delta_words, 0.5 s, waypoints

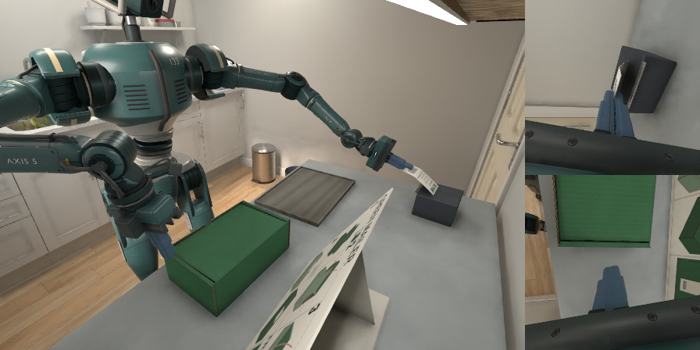R -185 358 403, 22 97 9, 90 -17 -40, 0. L 468 387 816, 74 28 -61, -22 96 17, 0. Base. Camera 517, -1 45 89, 100 1 0

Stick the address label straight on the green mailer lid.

R right 0 tipaway 0 L left 176 up 42 near 51 tipaway 0 open 2 B500500500
